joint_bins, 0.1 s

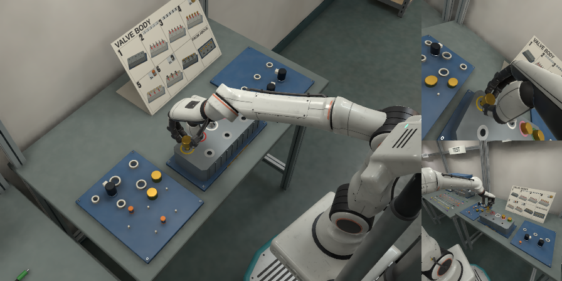R joints -26 -6 114 -26 43 13, 552 224 123, 1 0 -100, 98 20 1, 24, tips 22 43 176, 34 88 177, 9 88 178, -15 61 79, -31 60 72. Torso joints 387. Base. Camera -111 679 1224, 45 -38 -81, -64 -77 0

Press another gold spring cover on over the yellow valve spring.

128 128 131 127 124 132 17 128 128 128 128 128 128 128 128 128 128 128 128 128 128 128 128 128 128 128
